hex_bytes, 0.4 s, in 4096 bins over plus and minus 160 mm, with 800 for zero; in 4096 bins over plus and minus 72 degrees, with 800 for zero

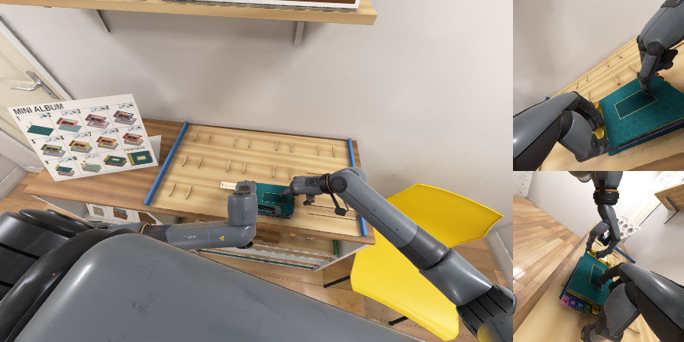R 141 648 311, -15 99 5, -94 -15 30, 47, tips 17 3 123, 27 90 125, 6 44 75, -13 40 67. L -22 635 296, 0 100 0, 4 0 -100, 23, tips 17 -27 124, 25 -67 125, 6 -67 124, -13 -41 66. Base. Head 19 56. Camera 706, 0 83 56, 100 0 0

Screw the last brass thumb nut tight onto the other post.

8008008008008008008798008008008008008008008008008008008007F88077FE803809A1CD688007D67F78008268008008237F4800800800800800800800800
